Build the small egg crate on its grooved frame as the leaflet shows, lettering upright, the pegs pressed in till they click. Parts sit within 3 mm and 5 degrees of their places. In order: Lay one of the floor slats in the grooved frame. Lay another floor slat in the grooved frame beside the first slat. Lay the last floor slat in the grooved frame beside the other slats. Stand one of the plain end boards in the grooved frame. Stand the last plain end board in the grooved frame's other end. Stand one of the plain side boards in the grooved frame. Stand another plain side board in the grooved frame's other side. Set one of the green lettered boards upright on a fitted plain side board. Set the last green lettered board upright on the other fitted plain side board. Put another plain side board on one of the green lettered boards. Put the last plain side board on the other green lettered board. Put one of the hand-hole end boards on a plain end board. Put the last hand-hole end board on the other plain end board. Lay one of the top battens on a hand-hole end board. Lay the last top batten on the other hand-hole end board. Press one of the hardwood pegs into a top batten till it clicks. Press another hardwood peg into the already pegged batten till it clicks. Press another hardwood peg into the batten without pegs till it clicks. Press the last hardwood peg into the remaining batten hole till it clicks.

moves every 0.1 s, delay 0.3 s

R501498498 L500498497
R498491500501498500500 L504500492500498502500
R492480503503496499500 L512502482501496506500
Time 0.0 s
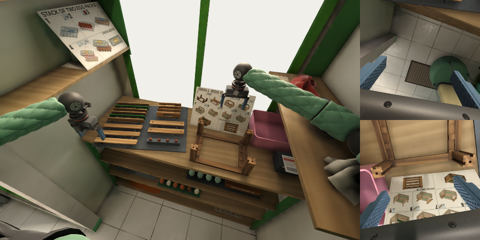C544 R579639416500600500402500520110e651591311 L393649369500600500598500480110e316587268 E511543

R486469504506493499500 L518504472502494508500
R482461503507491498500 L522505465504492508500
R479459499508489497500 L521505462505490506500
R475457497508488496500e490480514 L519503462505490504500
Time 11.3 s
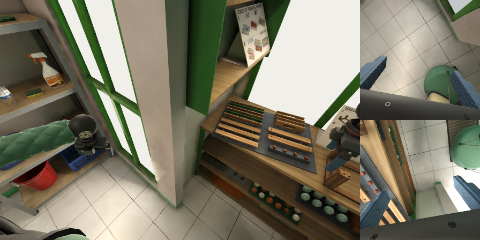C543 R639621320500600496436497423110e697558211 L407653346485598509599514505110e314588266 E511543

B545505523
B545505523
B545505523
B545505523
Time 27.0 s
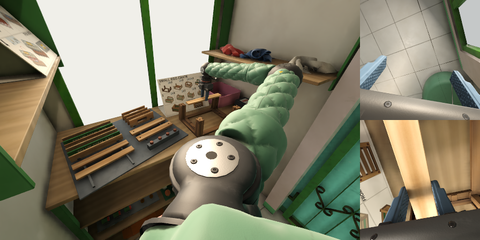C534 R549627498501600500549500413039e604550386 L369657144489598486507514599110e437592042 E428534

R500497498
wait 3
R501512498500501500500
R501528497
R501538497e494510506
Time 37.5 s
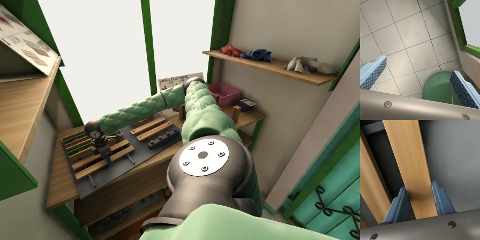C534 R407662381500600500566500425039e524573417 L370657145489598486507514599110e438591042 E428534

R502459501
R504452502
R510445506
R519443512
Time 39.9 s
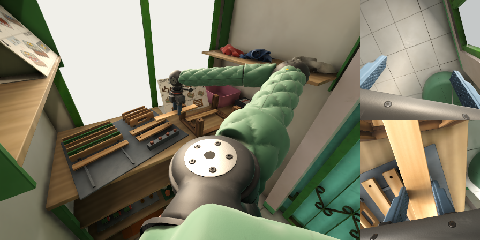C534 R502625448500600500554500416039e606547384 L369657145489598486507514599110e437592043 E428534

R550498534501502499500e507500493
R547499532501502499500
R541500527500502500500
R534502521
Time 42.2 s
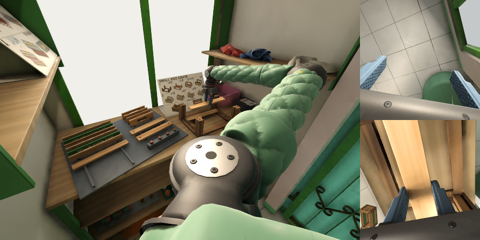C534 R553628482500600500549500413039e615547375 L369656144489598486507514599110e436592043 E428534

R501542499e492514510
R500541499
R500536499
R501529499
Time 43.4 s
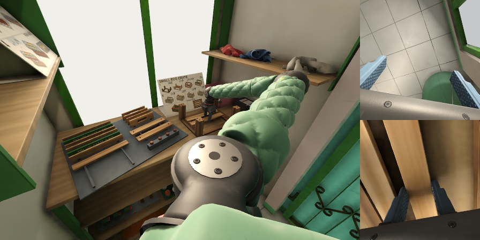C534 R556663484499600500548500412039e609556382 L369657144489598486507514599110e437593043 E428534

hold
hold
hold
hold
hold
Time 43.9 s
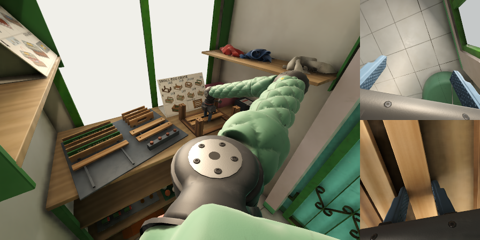C534 R556663484500600500548500413039e609555382 L369657144489598486507514599110e436593043 E428534

hold
R501498499500500500510
R501498499500500500508
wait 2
R501495499
R501483499
R501468498
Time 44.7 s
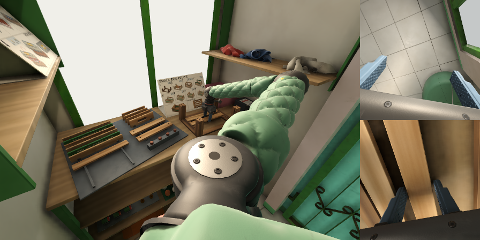C534 R556663484500600500548500413047e609555382 L369657144489598486507514599110e437593043 E428534

R501454498
R500445499e509488490
R500439499e509489490
R494439496500499500511e506488493
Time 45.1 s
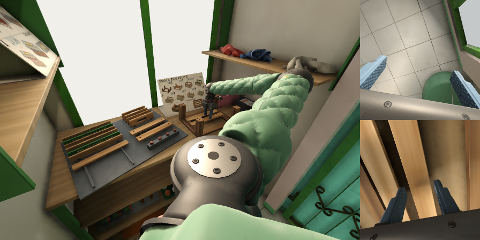C534 R556656483500600500548500412047e611553380 L369657144489598486507514599110e437593042 E428534

R477452486e503490496
R459468476500499500500
R447483470500498500500
R444493468
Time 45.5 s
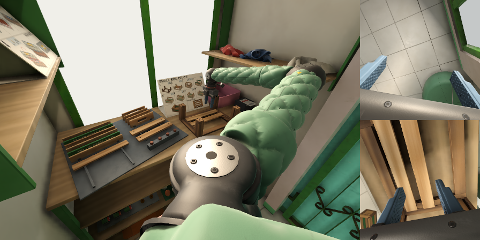C534 R555632483500600500549500413053e614548376 L369657144489598486507514599110e436593043 E428534

R444497467500498500500e490500510
R443498466500498500500e488502512
R444498467499498500500e485504515
R444498467499497501500e482504517
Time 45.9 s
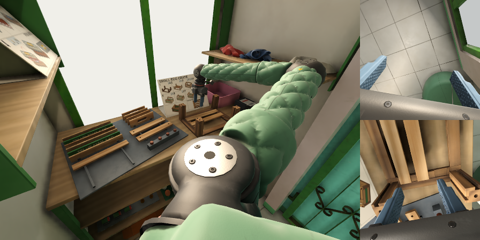C534 R532623470500600501551500414058e614545376 L369657145489598486507514599110e437593043 E428534

R444498467e480504518
R445499468500498500500e477505520
R444498468500497500500e475505521
R444498467500497500500e473508522
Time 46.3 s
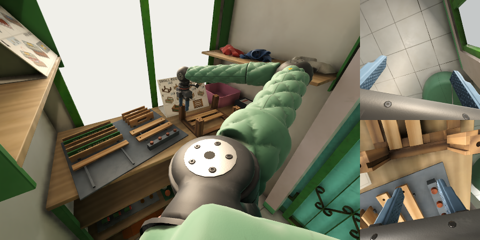C534 R507623456500600500554500416058e608546382 L369657144489598486507514599110e437593043 E428534

R446498467500498501500
R445498468499498501500
R444499467499497500500
R445498468500497500500
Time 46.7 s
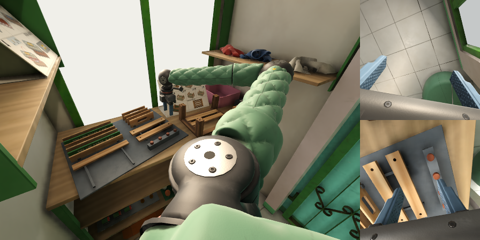C534 R483624443501600501557500418058e598549391 L369657145489598486507515599110e437593043 E428534

R443498466500497500500
R445498467500498500500
R444498467500498501500
R446498468500498501500
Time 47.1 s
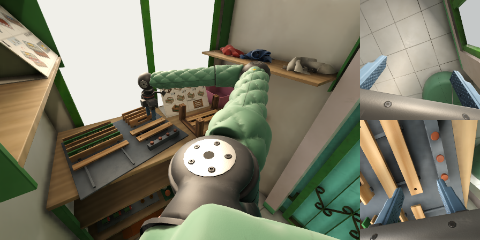C534 R459624430500600500560500420058e583552401 L370658144489598486507515599110e437593043 E428534

R444498467500497500500
R444498467500497500500
R445499468
R446499468500498501500
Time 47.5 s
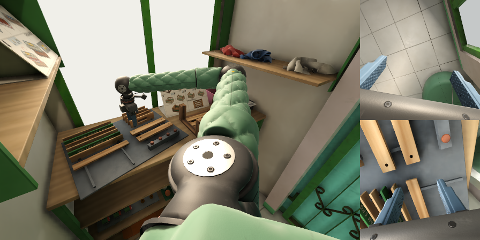C534 R434624416500600500563500422058e563557410 L370658144489598486507515599110e438593043 E428534

R447503469e439513508
R452510472500498500500e443511505
R464518478
R476524485
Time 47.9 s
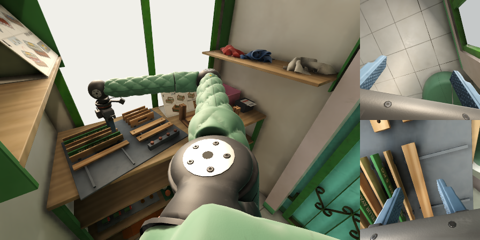C534 R410624403500600500565500424058e539563416 L370658144489598486507514599110e438592042 E428534

R490522493500500501500
R497516497
R501508499
hold
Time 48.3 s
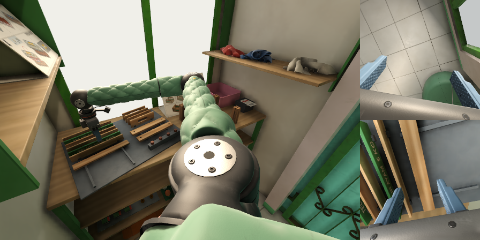C534 R397631395501600500566499425058e521567417 L371657145489598486507514599110e439592042 E428534

hold
hold
hold
hold
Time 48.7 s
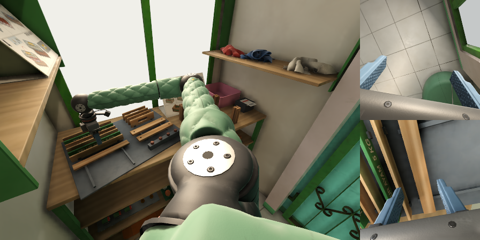C534 R396636394500600500566500425058e519569417 L370657144489598486507514599110e438592042 E428534

R501498500
hold
R501499500
R501499500
hold
R501502500
R501517500
R501533499
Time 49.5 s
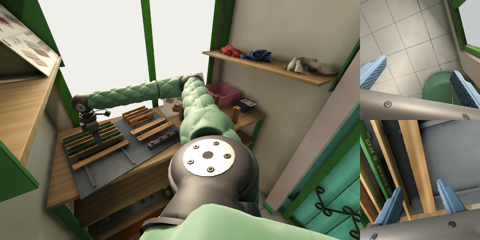C534 R396636395500600500566500425058e520569417 L370657144489598486507514599110e438592042 E428534

R501542500
R501541500e490510499
R502536500e490508499
R501525500
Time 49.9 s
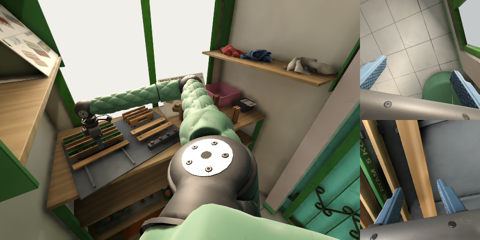C534 R395646395500600500566500425058e519571417 L370657145489598486507514599110e438592042 E428534

R501516499
R501510499
hold
hold
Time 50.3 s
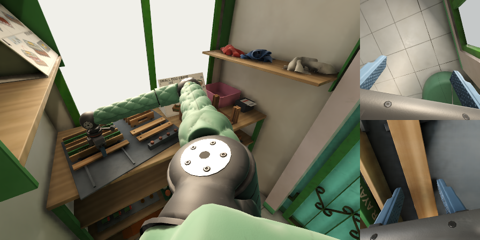C534 R396660395500600500566500425058e517574416 L371657144489598486507514599110e438591042 E428534

R501498500501500500460
R501499500501500500460
R500499499500500500460
R500499499500500500461
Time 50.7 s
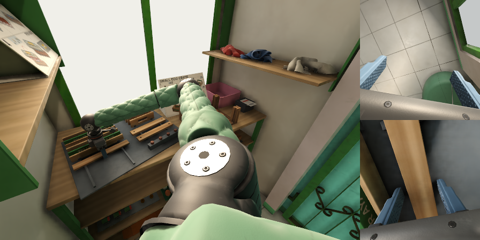C534 R396662395500600500566500425058e516575416 L370657144489598486507514599110e438591042 E428534

hold
hold
R502487500
R502474500
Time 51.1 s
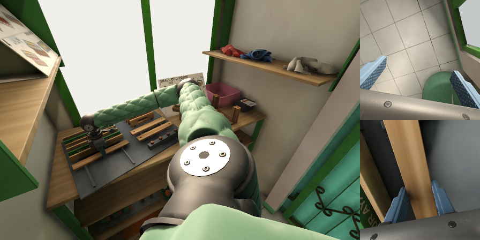C534 R396662395500600501566500425039e516575416 L370657145489598486507514599110e438592042 E428534

R502460500
R504453501
R511446505
R519444509500501500500
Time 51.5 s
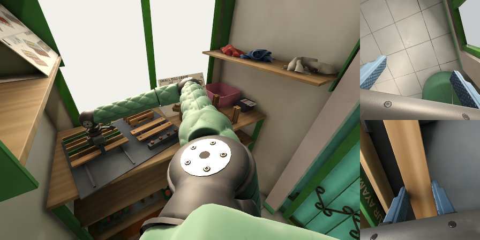C534 R396657395500600501566500425039e517573416 L371657144489598486507514599110e438591042 E428534

R532450515
R543462520499501500500
R551477525499502500500
R555489528500502500500
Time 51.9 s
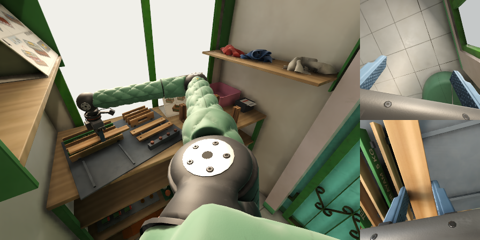C534 R402633398500600501566501425039e525568417 L371657145489598486507514599110e438591042 E428534

R556496529500502499500
R557498528500502499500
R558499528500503500500
R557498527500503500500e549489483
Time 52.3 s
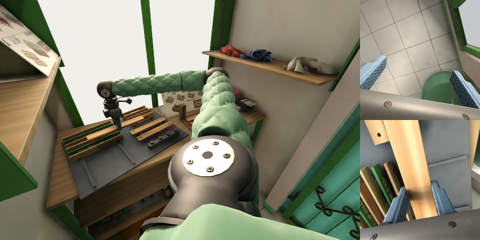C534 R423625409499600500564501423039e547561414 L370657144489598487507514599110e438592042 E428534

R557498528e547492481
R557498529500502500500
R558498529500503500500
R559498528501503499500
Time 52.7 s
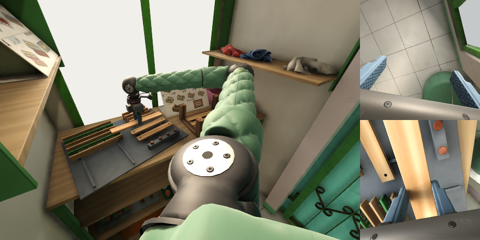C534 R448625421500600500561500421039e570555407 L370657145489598486507514599110e438592042 E428534

R557498527501503499500e535491478
R557498528500503500500e534494477
R556498527500502500500e531492477
R557498528501502500500e527491478
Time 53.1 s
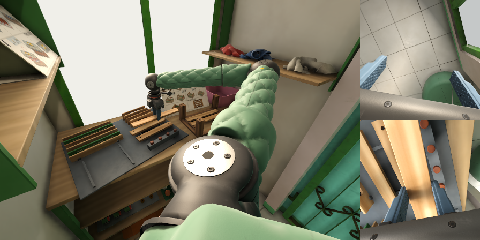C534 R473625434500600501558500419039e589550397 L370657144489598486507514599110e437592042 E428534

R556497527500503500500e525494479
R559497529500503500500e524495479
R557499527501502499500e519495482
R556498527501502499500e517495483
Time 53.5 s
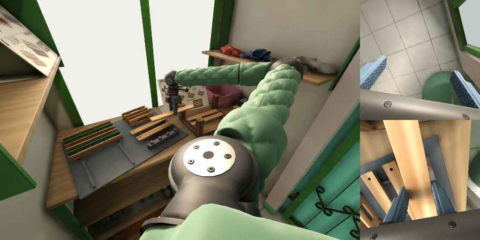C534 R494625444500600500556500417039e603546386 L369657145489598486507514599110e437592043 E428534

R557498528500502500500e516498484
R556498527500502500500e514501486
R555498526501502500500
R552499525501502499500
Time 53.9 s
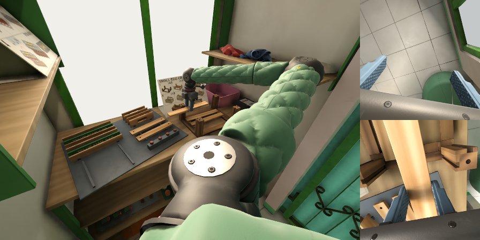C534 R522625459500600500552500415039e613544377 L369657145489598486507514599110e437592043 E428534

R543500521501502499500
R532502516
R523504511500501500500
R515505505
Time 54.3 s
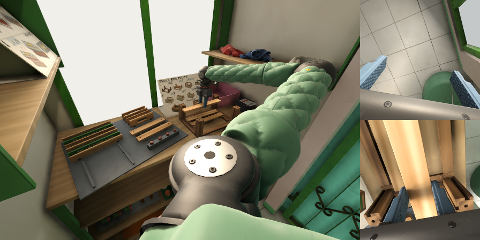C534 R544625470500600500550500413039e618544372 L369657145489598486507514599110e436593043 E428534

R507503501
hold
hold
hold
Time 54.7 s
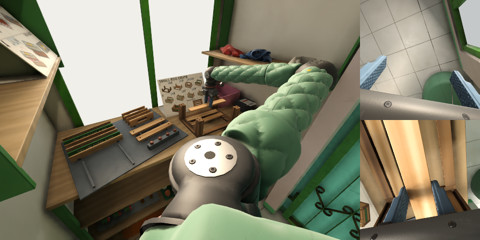C534 R552628474500600500549500413039e618544371 L369657144489598486507514599110e436593043 E428534

hold
hold
hold
R500497498
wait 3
R513498494
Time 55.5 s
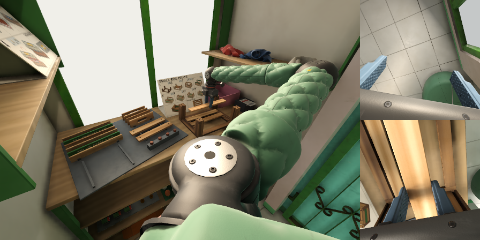C534 R553628474500600500549500413039e619544371 L369657144489598486507514599110e436593043 E428534

R526499490e513501485
R528503489
R522510490
R511518494
R503524498
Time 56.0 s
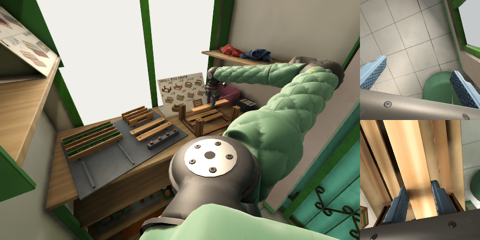C534 R558628472500600500549500413039e622544367 L369657144489598486507514599110e437593042 E428534

R500532500
R500538499e495513508
R501540499e495515508
R502538498
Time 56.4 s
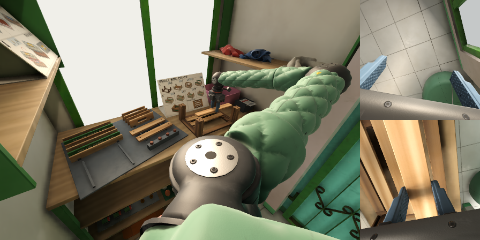C534 R563636470500600500549500413039e623545365 L369657145489598486507514599110e436593043 E428534

R501533498
R500525498
R500517499
R500511499
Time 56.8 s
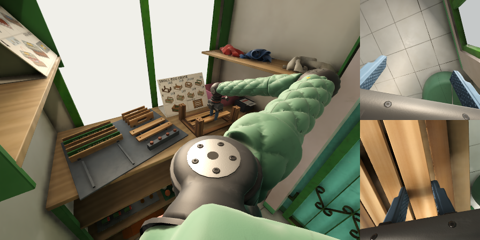C534 R564654470500600500549500413039e621551369 L369657144489598486507514599110e436593043 E428534

R500505499
hold
hold
R501499499
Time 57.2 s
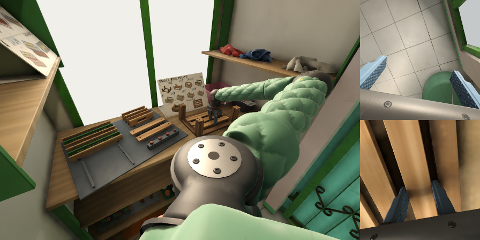C534 R564663470500600500549500413039e619553371 L369657144489598486507514599110e436593043 E428534

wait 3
R501499499500500500510
R501499499500500500508
hold
hold
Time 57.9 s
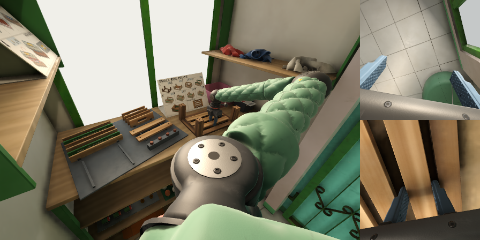C534 R564663470500600500549500413039e619553371 L369657145489598486507514599110e436593043 E428534

R500490499
R500476499e505497494
R501463498
R501452499
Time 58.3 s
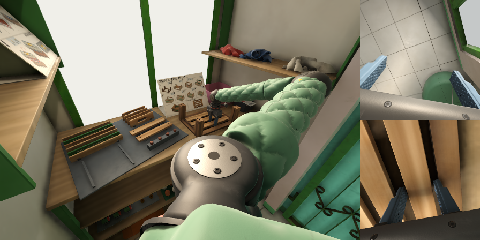C534 R564663470500600500549500413047e619553371 L369657144489598486507514599110e436593043 E428534

R501444499
R500439499e507484489
R489445500500499500493e502489496
R469458502e492494509
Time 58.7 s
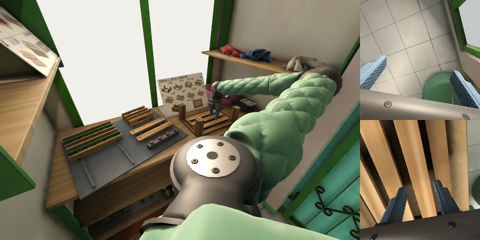C534 R564646470500600500549500413047e622549368 L369657144489598486507514599110e436593043 E428534

R451472504500498500500
R442486505500498500500
R439494505500497500500
R439497505500497500500e471508531
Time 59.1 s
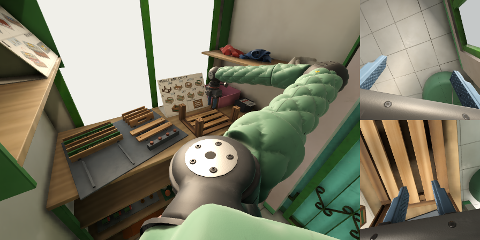C534 R555626471500600501550500413040e622544367 L369657145489598486507514599110e436593043 E428534

R439497504500497500500
R439497504500497500500
R437499504500497500500
R437498505500497501500e462513530
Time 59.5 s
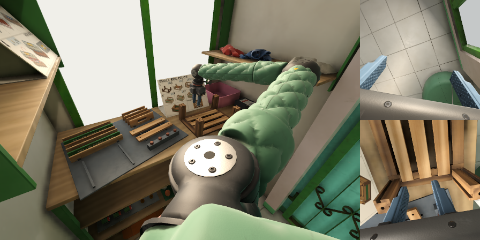C534 R529624474501600500553500415040e611545378 L369657144489598486507515599110e437593043 E428534

R438498505500497501500
R440498505501497500500
R439498505501497500500
R438498504500497500500
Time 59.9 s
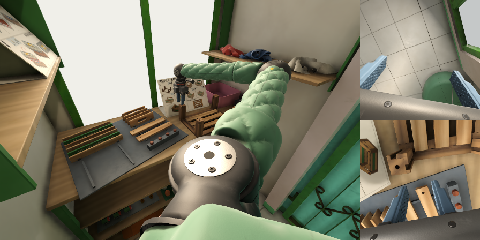C534 R502624476500600500557500418040e596548392 L369657144489598486507514599110e437593043 E428534

R439498504500497500500
R439498504500497501500
R438497505501497501500
R439498505501497500500
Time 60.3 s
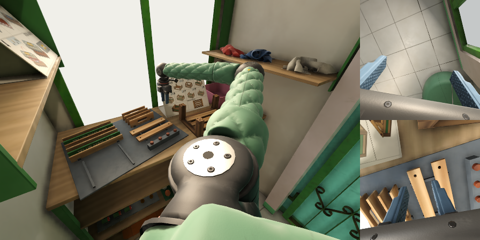C534 R475624479501600500561499420040e578553403 L370657144489598486507514599110e437592042 E428534

R439500504501497500500
R443504504500497500500
R453509503
R463515502501499501500
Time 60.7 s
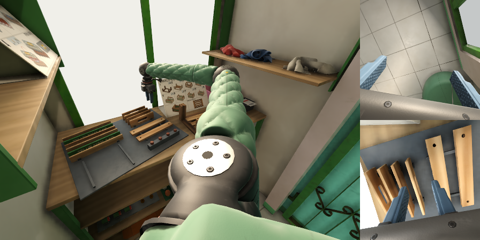C534 R448624482500600500564500423040e557558411 L370657144489598486507515599110e438592042 E428534

R478517501e473507504
R490516500e483504502
R498510500e489501502
R500504499e492502501
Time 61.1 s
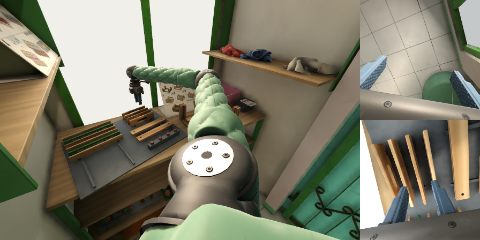C534 R430630483500600500566500425040e538564415 L370657144489598486507514599110e438592042 E428534

hold
hold
hold
R501511498500500500483
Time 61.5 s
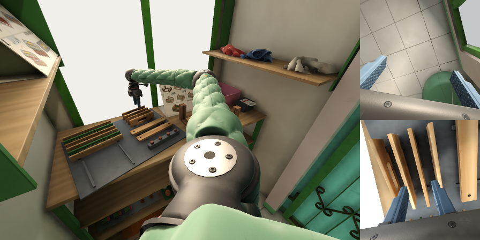C534 R428634484500600500566500425040e534564416 L370657144489598486507514599110e438591042 E428534

R502526498
R501535498
R501537499
R501534499
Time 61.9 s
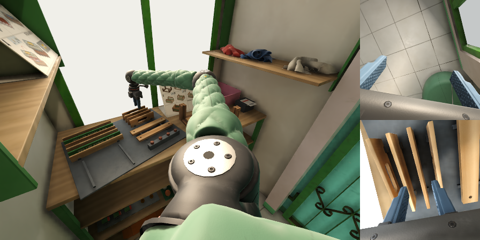C534 R428637484500600500566500425040e534564416 L370657144489598486507514599110e438591042 E428534

R501530499
R500523498
R501517499
R501511499
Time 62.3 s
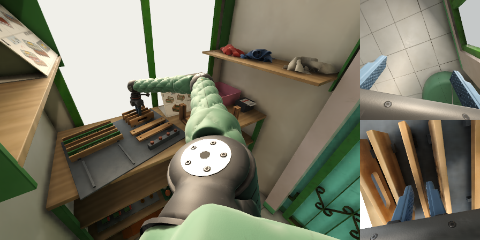C534 R428654484500600500566500425023e532568416 L370657144489598486507514599110e438592042 E428534

R501506499
R500502498
hold
hold
